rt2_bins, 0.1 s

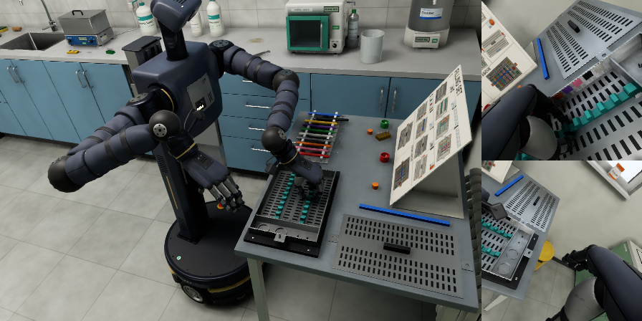R 460 -401 1082, 0 0 -100, 100 0 0, 96, tips 15 -12 123, 21 106 124, 4 106 125, -13 107 122, -28 104 102. L 593 -146 901, 1 1 -100, -98 -19 -1, 12, tips 15 -28 125, 15 -66 126, 6 -45 70, -10 -40 64, -21 -39 57. Base. Camera 913 -904 1707, -47 63 -61, 85 51 -13

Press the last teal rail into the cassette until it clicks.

0 128 128 128 128 128 128 0 128 128 128 128 128 128 128 128 128 128 128 128 128 128 128 128 128 130 128 128 128 224 128 128 128 128 128 128 128 128 129 128 128 129 128 128 128 128 128 128
